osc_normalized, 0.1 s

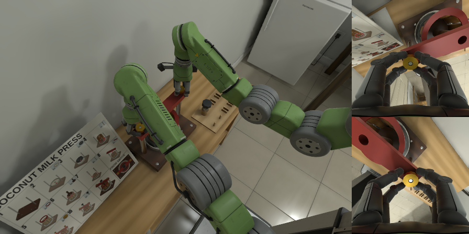R 603 -179 247, 0 0 -100, 68 -74 0, 26, tips 19 -21 147, 18 20 147, -18 20 147, -18 -20 146. L 603 57 247, 0 0 -100, -40 -92 0, 13, tips 19 15 145, 18 -14 145, -18 -14 145, -18 13 145. Base. Camera 293 300 928, 30 -45 -84, -78 -62 5

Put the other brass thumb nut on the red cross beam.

[-0.002, 0.003, 0.000, 0.002, -0.002, 0.246, 0.54, -0.003, 0.008, 0.002, 0.000, -0.017, -0.002, 0.000, -0.013, -0.001, 0.000, 0.011, 0.001, 0.000, 0.001, -0.005, 0.000, 0.000, 0.267, 0.69, 0.000, 0.000, 0.000, 0.000, 0.000, 0.000, 0.000, 0.000, 0.000, 0.000, 0.000, 0.000, 0.000, 0.000, 0.000]
